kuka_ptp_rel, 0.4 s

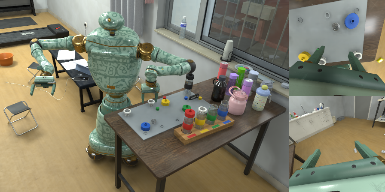R joints 71 83 -76 129 12 -36 -88, 558 -310 975, 92 25 -30, 26 -97 -1, 110. L joints 71 78 -60 137 123 -115 119, 360 318 900, 1 0 -100, 40 -92 0, 76. Torso joints 246. Base. Camera 1776 475 1840, -84 -11 -54, -17 98 6

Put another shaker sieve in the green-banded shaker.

R: PTP_REL {A1 -0.07, A2 -0.04, A3 -0.03, A4 -0.03, A5 -0.14, A6 -0.01, A7 0.10}
L: PTP_REL {A1 4.90, A2 -20.12, A3 -9.71, A4 0.09, A5 -2.28, A6 -6.87, A7 22.82}
